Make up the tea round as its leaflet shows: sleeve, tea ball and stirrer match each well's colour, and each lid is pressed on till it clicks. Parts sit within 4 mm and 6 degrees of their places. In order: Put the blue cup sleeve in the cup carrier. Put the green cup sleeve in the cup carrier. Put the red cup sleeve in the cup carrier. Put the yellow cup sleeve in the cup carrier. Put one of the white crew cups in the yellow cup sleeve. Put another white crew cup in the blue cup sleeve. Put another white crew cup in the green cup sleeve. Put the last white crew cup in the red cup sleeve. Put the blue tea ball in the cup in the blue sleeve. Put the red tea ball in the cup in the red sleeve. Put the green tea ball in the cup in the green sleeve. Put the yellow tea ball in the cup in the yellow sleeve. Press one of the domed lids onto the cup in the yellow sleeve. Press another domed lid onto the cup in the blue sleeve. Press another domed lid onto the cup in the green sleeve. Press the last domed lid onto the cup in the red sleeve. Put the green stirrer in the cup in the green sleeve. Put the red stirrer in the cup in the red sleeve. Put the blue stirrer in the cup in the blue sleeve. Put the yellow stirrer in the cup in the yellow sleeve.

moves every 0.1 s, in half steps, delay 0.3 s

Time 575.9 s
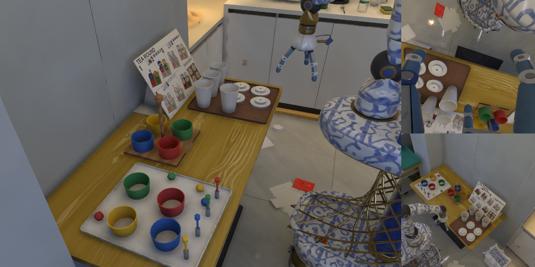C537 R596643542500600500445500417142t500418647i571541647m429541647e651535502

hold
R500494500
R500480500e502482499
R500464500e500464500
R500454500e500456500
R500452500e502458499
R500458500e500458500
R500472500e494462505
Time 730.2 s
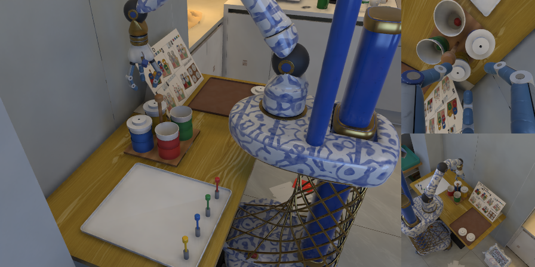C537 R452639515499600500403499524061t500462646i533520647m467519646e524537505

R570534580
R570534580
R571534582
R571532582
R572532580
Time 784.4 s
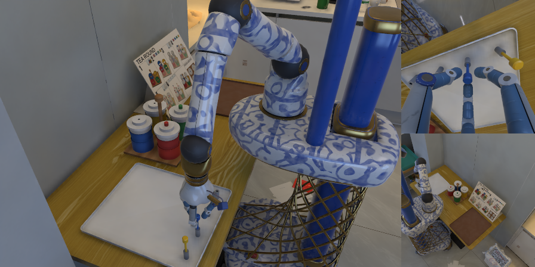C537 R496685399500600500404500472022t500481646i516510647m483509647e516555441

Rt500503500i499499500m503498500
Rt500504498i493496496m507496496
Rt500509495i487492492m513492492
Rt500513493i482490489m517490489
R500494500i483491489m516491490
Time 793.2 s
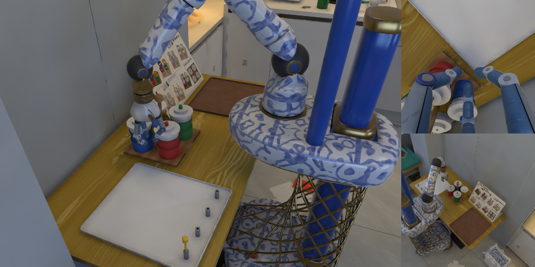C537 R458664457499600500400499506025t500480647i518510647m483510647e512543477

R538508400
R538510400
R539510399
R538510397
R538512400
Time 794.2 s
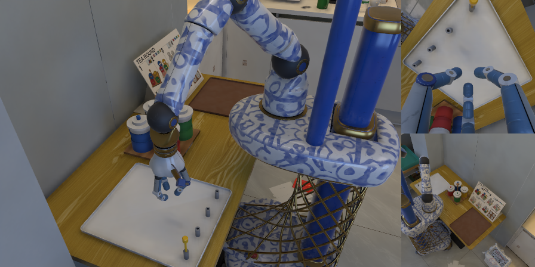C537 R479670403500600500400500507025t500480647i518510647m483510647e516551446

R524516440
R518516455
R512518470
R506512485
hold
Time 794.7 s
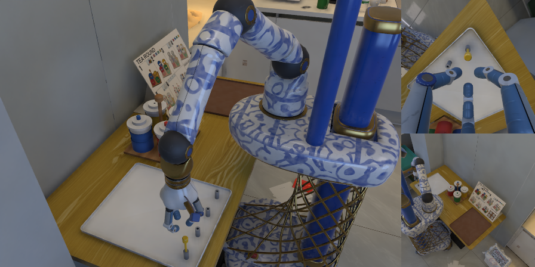C537 R487674383500600500400500506025t500480647i518510647m483510647e519558435

hold
hold
R501510502t500498500i502501500m498501500
R501520504t500497500
R500528503t500498500i502501500
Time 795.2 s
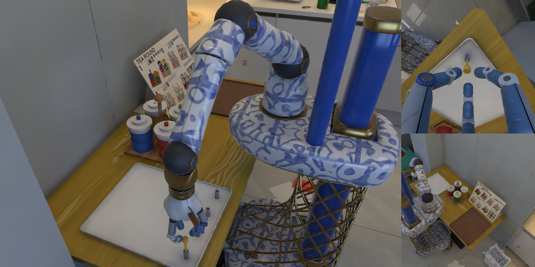C537 R488676380500600500400500507025t500480647i518510647m483510647e519560433

R500532500
R500528500m499500500
R501522502
hold
R500502500
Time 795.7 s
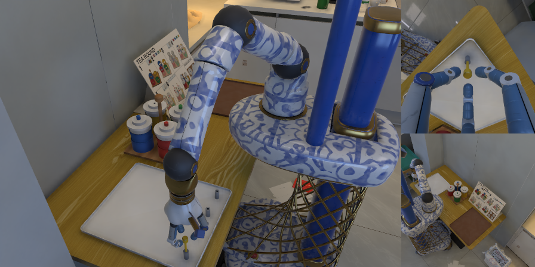C537 R488682380500600500400500506029t500477647i520511647m481511647e517564431

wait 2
Rt500503500i497499500m503498500
Rt500505500i496498500m505497500
Rt500505500i496497500m505497500
Rt500505500i496497500m505497500
Rt500505500i495497500m505497500
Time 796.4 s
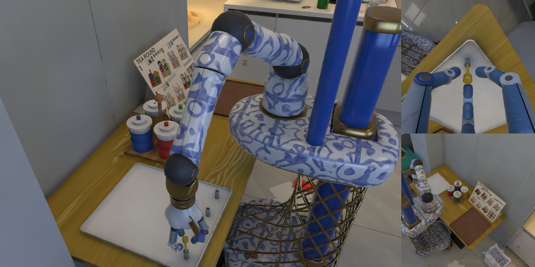C537 R488684380500600500400500506027t500479647i519511647m481511647e517564431

Rt500505500i495498500m505497500
Rt500505500i495497500m506497500
Rt500503499i496498498m505498498
Rt500507496i490494494m511494493
Rt500512493i484491490m516491489
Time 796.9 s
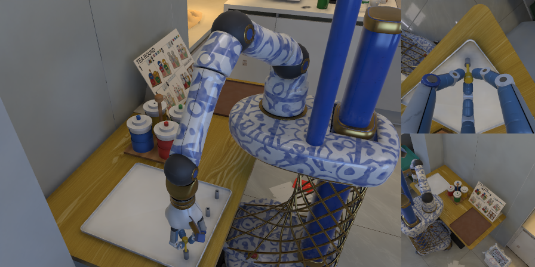C537 R488684380500600500400500507013t500486647i513508647m487507648e517564431

R498498501t500513493i483490489m517490489
R498488501
R501476502t500512494i484491490m516491490
R503470500
R500470500
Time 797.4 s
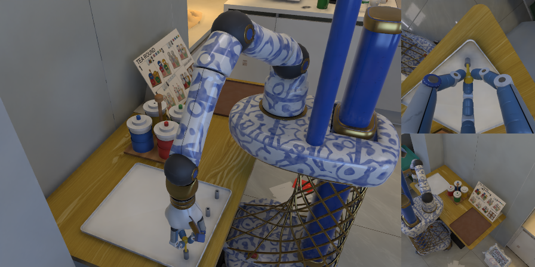C537 R488684380500600500400500507010t500487646i512507647m489506647e517564431

R498466501
R497460505
R486460521
R473462540
R461464560e485474548
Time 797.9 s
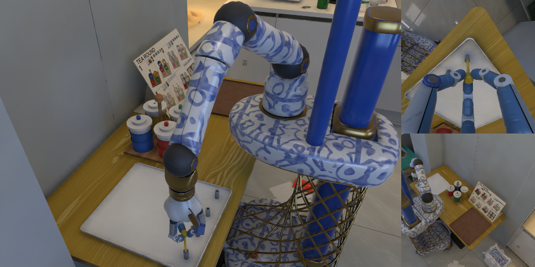C537 R488676380500600500400500507010t500487646i512507646m489506647e519558434

R452468574
R444472584
R442474585
R441476589
R441476589
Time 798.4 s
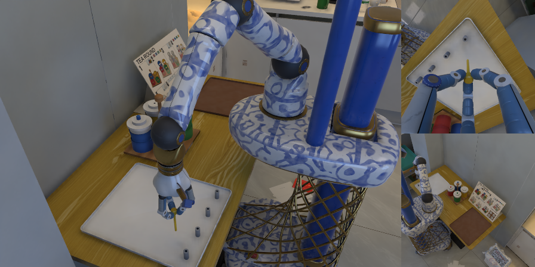C537 R478666395500600499400500506010t500487646i512507646m489506647e516551447

R442476590
R445478591
R447478594
R451476596
R458478598503500500500
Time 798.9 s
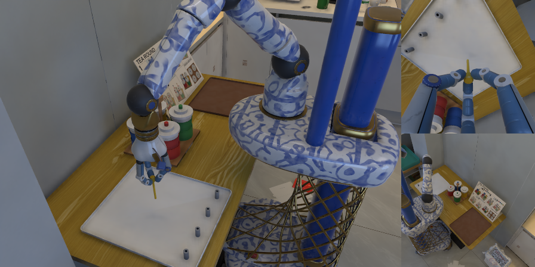C537 R463660418500600499400500506010t500487646i512507646m489506647e512547462

R462478600
R469476602
R476476604
R482478605
R486478604
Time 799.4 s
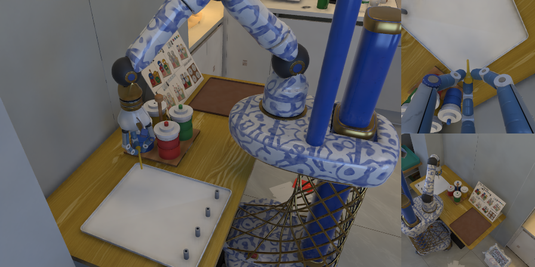C537 R450654444500600500400500506010t500487646i512507646m489506647e511544475

R493476606
R498478607
R504478607
R508478606
R513478605
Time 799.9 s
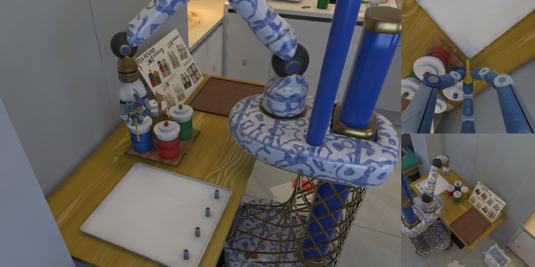C537 R446647473499600500400499506010t500487646i512507646m489506647e515541488

R516480606
R517484607
R514486607
R513492600
R514498591
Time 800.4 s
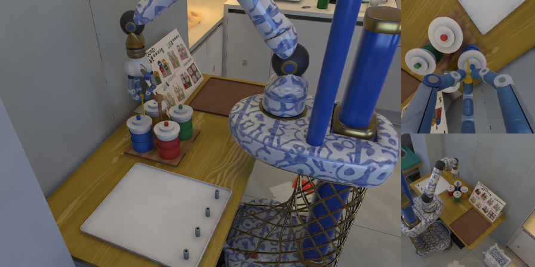C537 R449642502499600500400499506010t500487646i512507646m489506647e520538499

R511506578
R510516564502500499500
R507524543
R503524526
R502516509
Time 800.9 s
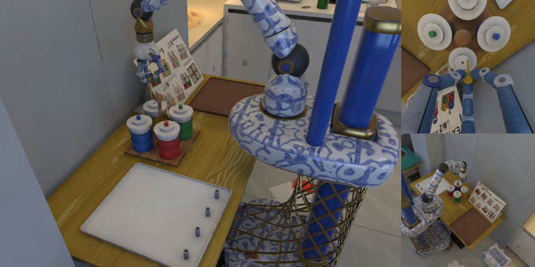C537 R452641526499600499400499506010t500487646i512507646m489506647e521540508

R501506502
hold
hold
R497506497
R497512493
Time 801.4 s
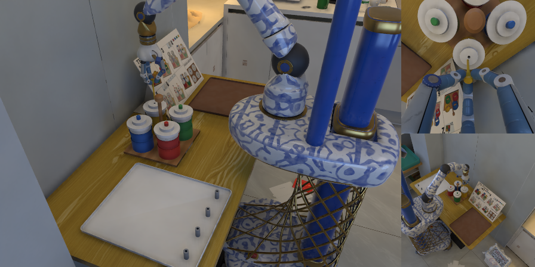C537 R453646531500600500400500506010t500487646i512507646m489506647e520542510

R498514494
R499512498
R500512500
R500512500
R500512500
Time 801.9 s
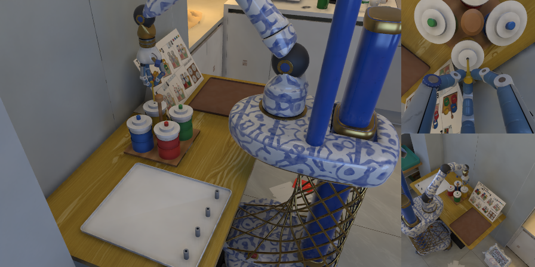C537 R452648530500600500400500506010t500487646i512507646m489506647e519543510

R500510500
R500506500
hold
hold
R501514502
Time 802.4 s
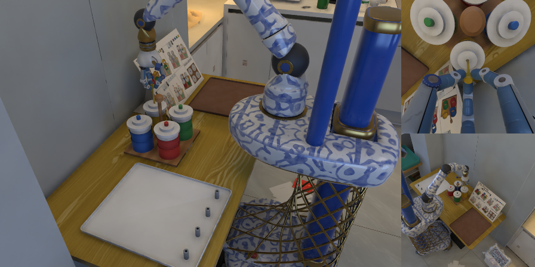C537 R452651530500600500400500506010t500487646i512507646m489506647e518544510

R501530502
R500542500
R500548500
R500548500
R501544502
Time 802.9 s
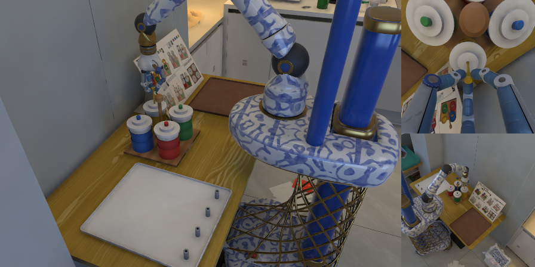C537 R452657530500600500400500506010t500487646i512507646m489506647e516546511

R501536502
R498528501
R500516500i485490490m517492490
hold
hold
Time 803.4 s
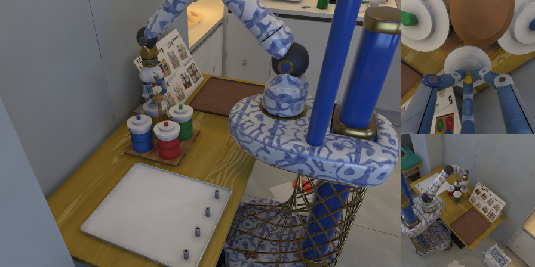C537 R452668530500600500400500506010t500487646i512507646m489506647e511551513

hold
Rt500506497i492495496m508496496
Rt500499500i499500500m501500500
Ri501500500m499500500
Rt500499500i501501500m499501500
Rt500498500i502501500m498501500
Rt500497500i502502500m497502500
Rt500493500i505503500m493504500
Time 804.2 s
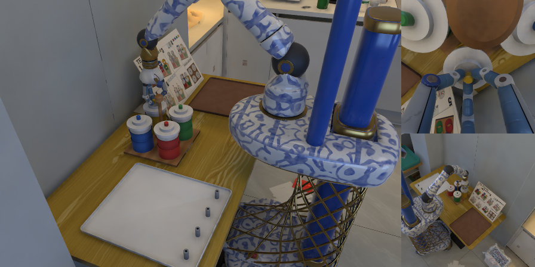C537 R452668530500600500400500506014t500485646i514507646m488507646e511551513

Rt500493500i506504500m493505500
Rt500493501i506504501m493505501
Rt500495501i505504501
R500492500t500498501i502502501m498501501
R500476500t500503499i495498498m505497498
R507460499t500510496i488493494m513492494
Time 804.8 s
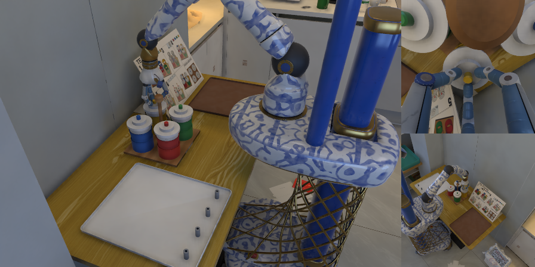C537 R452668530500600500400500506027t500479646i519511646m482511646e511551513

R522450495t500513495i484490492m517490492
R541448493t500498501i503501501m498501501e546456494
R558448489t500493504i508505505m491505505
R573450485
R582450480
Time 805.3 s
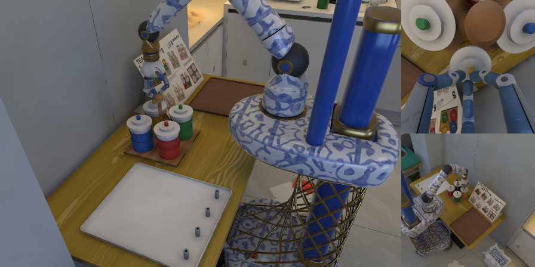C537 R457658529499600500400499506004t500487643i508505641m493504641e518544511

R583448472t500499500
R578448460
R567448446
R557448434
R546450427
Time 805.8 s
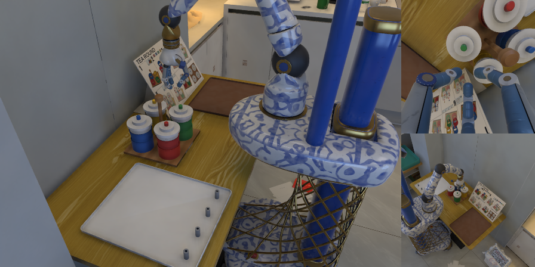C537 R478644523499600501400499506025t500480647i517510646m483510647e538530503

R535456426
R524466432
R521476440496500498500
R515490452
R512506464
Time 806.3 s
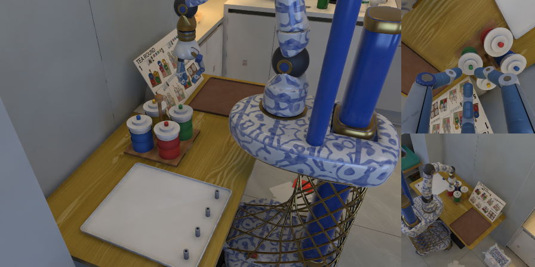C537 R489632505499600501400499506025t500479647i517511646m483510647e555523489

R507510479
hold
hold
R500500500
hold
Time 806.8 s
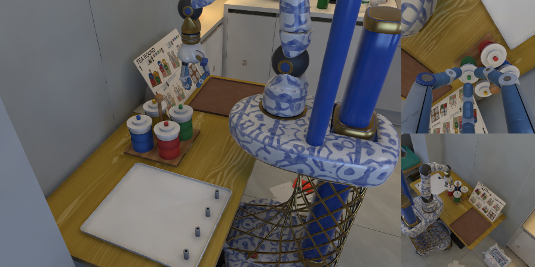C537 R492632497500600500400500506025t500479647i517511646m483510647e558522486

hold
hold
hold
hold
hold
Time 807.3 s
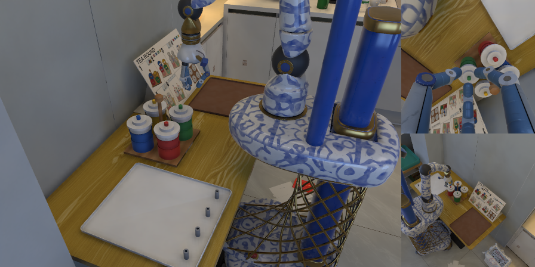C537 R492632497500600500400500506025t500479647i517511646m483510647e558522486

hold
hold
hold
hold
hold
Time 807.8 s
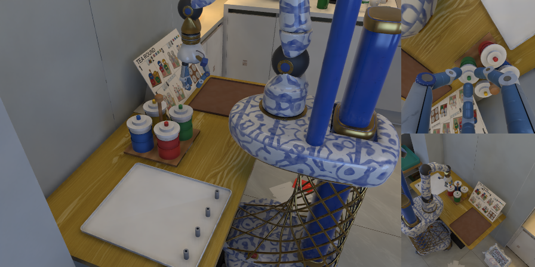C537 R492632497500600500400500506025t500479647i517511646m483510647e558522486

done
